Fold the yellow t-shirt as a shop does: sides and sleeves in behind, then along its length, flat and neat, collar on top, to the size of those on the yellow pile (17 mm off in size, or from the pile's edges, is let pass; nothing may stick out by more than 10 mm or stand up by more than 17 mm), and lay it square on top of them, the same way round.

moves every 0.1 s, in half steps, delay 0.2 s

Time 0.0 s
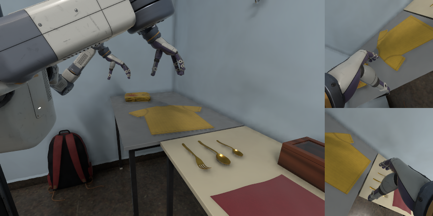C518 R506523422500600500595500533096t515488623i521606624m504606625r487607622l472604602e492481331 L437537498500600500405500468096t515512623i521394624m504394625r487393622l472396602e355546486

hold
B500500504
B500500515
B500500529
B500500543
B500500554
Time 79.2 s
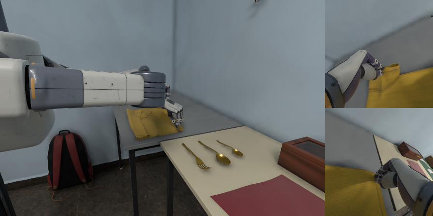C518 R518585435515599504598486483000t514543623i522552626m504550625r487551622l472553609e492527354 L507571506521597492415514450000t514461625i523450626m504449626r487453622l473451609e393544490

R486492495500482490500e513498480 L464476488498508489500
R484490495502482491500 L461478488498510489500
R482492494502482491500 L457480487500510487500
R482494494502482491500 L455484486501510488500e434472508
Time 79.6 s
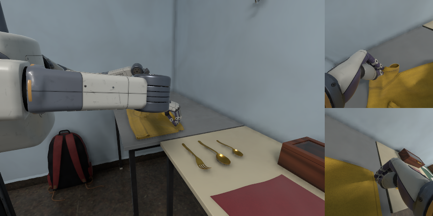C518 R516583434522597507598479496000t514543623i522552626m504550625r487551622l472553609e495528350 L499565504529595489413522455000t515461625i523450626m504449626r487453622l473451609e381542492

R484494495500482490500e510482487 L455490486503510490500e435466506
R484496495501482488500e508482489 L455494486503510490500
R482498494503482490500 L456500485503510490500
R482500494502482491500 L456504485504510491500
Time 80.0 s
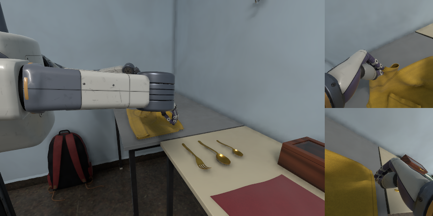C518 R513582433527596511596473508000t514543623i522552626m504550625r487551622l472553609e497526347 L491563501535593489412529461000t515461625i523450626m504449626r487453622l473451609e371537493

R483502492500482490500 L458508486506510489500
R484504495500482490500 L460512487507510490500
R485504496502484491500 L461516488506510492500
R486504495502484491500 L464520488506508492500
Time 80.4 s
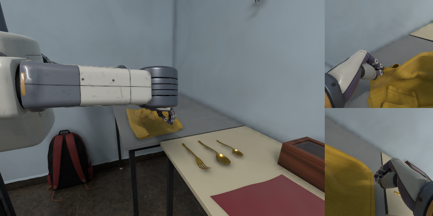C518 R508581432533593516591464522000t514543623i522552626m504550625r487551622l472553609e499524343 L481563498543590490413538470000t515461625i523449626m504449626r487453622l473451609e356526492

R488506493502482491500 L467524487509508492500
R488508496502484491500 L471526488510506493500
R490508497500486493500 L474528491508506493500
R491508498499488494500 L480524493506506495500
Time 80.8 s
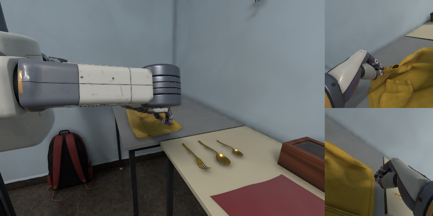C518 R506582431536591521585458531000t514543623i522552626m504550625r487551622l472553609e500523341 L474567495547588492413544477000t515461625i523449626m504449626r487453622l473451609e350518491

R496506499499490494500e501488496 L486518495505504496500
R497504498501492496500 L491514496505502496500
R497504498501492496500e500486500 L491514496505502496500e500502500
R496506499501492496500i500498500e498478506 L490518497505500496500e496502499
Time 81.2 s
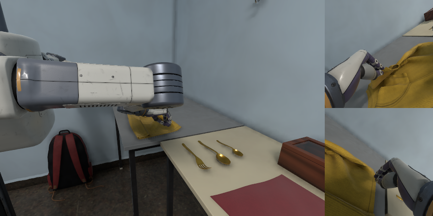C518 R504584431539589525579454539000t514543623i522552626m504550625r487551622l472553609e501522339 L470572494550586495414549483000t515461625i523449626m504449626r487453622l473451609e348515491

R496506499501494496500e494472511 L491520496505502496500e496504499
R496506499500494497500 L491518496505502496500
R498504499500492497500e495466514 L492518497505502496500e500500500
R498506499501490496500e489446524 L492522497506502495500e500504500
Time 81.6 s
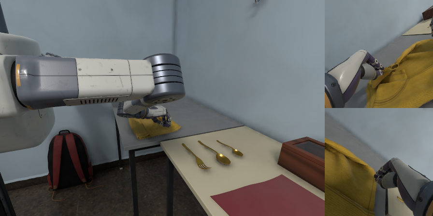C518 R503585430541587528576451543000t514543623i522552626m504550625r487551622l472553609e501517341 L468576493552586497415551486000t515461625i523449626m504449626r487453622l473451609e347516490

R497508498502490494500e483440532 L491528496508502493500e503508500
R496510499499490494500e478446536 L494528498508502493500e504510501
R498508499499490494500e474446541 L497526498508502496500e506510502
R498508499501490496500e467450540 L498526496507500498500e508510503
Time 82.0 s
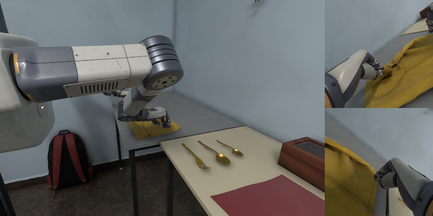C518 R503586430541586531571448548000t514543623i522552626m504550625r487551622l472553609e498509345 L467580493554584501417554489000t515461625i523449626m504449626r487453622l473451609e347516490

R500506497501492496500e467454537 L498520499505500496500
R501504498500496497500 L497514500504500498500
hold
L501500498
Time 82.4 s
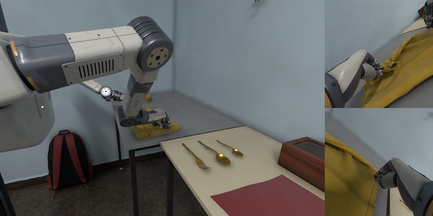C518 R503588430542584535565445552000t514543623i522552626m504550625r487551622l472553609e492498353 L466585492557582504418557492000t515461625i523449626m504449626r487453622l473451609e349518491

hold
hold
hold
hold
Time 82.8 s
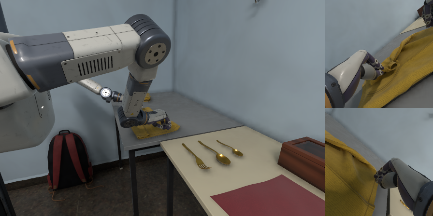C518 R503588430542584534565445553000t514543623i522552626m504550625r487551622l472553609e491498354 L466586492557582505418557493000t515461625i523449626m504449626r487453622l473451609e349519491

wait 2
R502494501498502503500t500501500i499499500m500500499r500502500l500501500
R503486502495504506500t499491501i501510502m499510501r500508500l499508501e507494488
R505482504494506511500t499478501i502521501m500519501r500519501l499517501e510492480
R505482504493508512500t500473501i501524501m500523502r500521500l500521500e510492480
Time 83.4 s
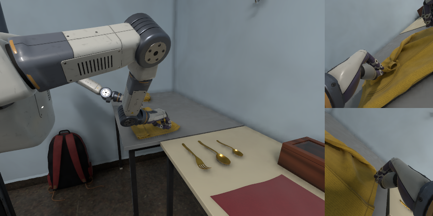C518 R503587430541585532567448553000t514542624i522552626m504552625r487553622l472555610e492497353 L466586492557582505418557493000t515461625i523449626m504449626r487453622l473451609e349519491

R505480504493508512500i499519498m501514499l500518499e511496478
R506478505492510514500i498511498m500511499r500509499l501512499e515506476
R510480507491510516500r500507500l501506499e517510475
R513482510491510516500t501499500e514514481
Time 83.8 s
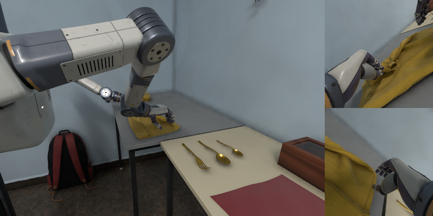C518 R504583431535590526574456551042t513517625i522575627m504573626r487573622l471576610e494496349 L466586492557582505418557493000t515461625i523449626m504449626r487453622l473451609e349519491

R516484512492510517500r500503500e513516482
R516484512492510517500t501501500i500499500e511516486
R518486513491512516500t501501500e504508495
R519488514491512516500e497502508
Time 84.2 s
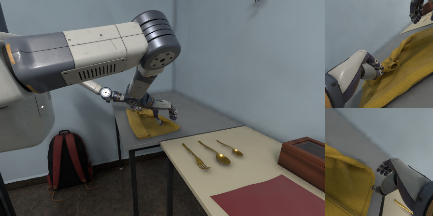C518 R507579433524596517583471547048t514515625i521578626m504578626r487578622l472580609e497499344 L466586492557582505418557493000t515461625i523449626m504449626r487453622l473451609e349519491

R520490517492510517500e497504508
R522492517492510517500e500516507
R522496517491510516500e501530508
R522496517492510514500e500536513
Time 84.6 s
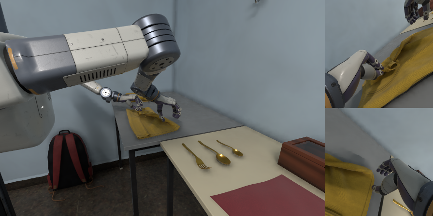C518 R511577436513599509590484541047t515516624i521577626m504578626r487578622l472580609e497501346 L466586492557582505418557493000t515461625i523449626m504449626r487453622l473451609e349519491

R522498517493510512500e499534512
R524500515494508511500e496530515
R519502514496506509500e495524514
R516502512495506506500e493520512
